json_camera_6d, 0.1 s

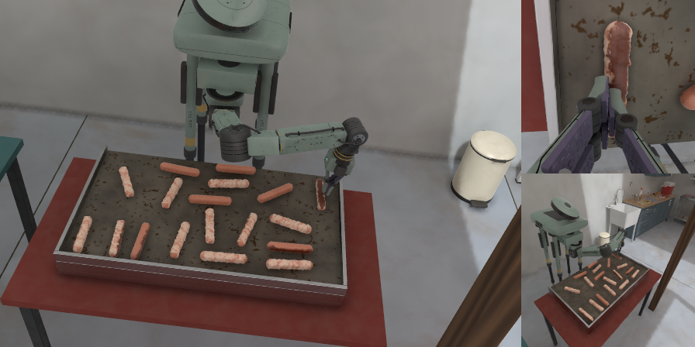R 220 47 1805, -26 70 66, -96 -20 -18, 0. Base. Camera 1284, 9 -73 -68
{"arm": {"position": [0.220, 0.047, 1.805], "rotation": [-0.005, 0.683, -0.731, -0.965, -0.195, -0.176], "gripper": 0.000}, "base": [0.000, 0.000, 0.000]}

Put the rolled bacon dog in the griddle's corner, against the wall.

{"arm": {"position": [0.214, 0.036, 1.798], "rotation": [-0.005, 0.686, -0.728, -0.984, -0.133, -0.119], "gripper": 0.040}, "base": [0.000, 0.000, 0.000]}
